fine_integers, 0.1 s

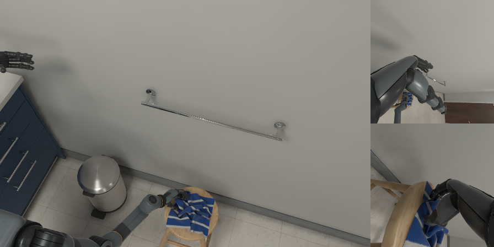R 542 -523 473, -2 -59 -81, 99 -15 8, 51, tips 17 14 124, 27 81 125, 6 82 125, -16 83 121. L 559 75 1317, -10 -99 7, -90 12 42, 96, tips 17 13 122, 29 -106 124, 6 -107 125, -18 -107 121. Camera -36 -713 2179, 52 15 -84, 30 -96 1
54165,-52323,47264,20084,16794,-5734,5080,1704,1419,12374,2666,8108,12487,560,8189,12463,-1580,8278,12118,55926,7473,131719,12651,-9045,8281,9600,1684,1261,12196,2906,-10595,12350,560,-10686,12460,-1800,-10704,12098

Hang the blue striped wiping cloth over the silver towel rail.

54177,-52314,47308,20078,16808,-5708,5445,1711,1097,12385,2662,8260,12479,560,8271,12454,-1604,8251,12116,55904,7489,131712,12646,-9046,8283,9600,1683,1261,12197,2906,-10594,12350,560,-10686,12460,-1799,-10704,12098
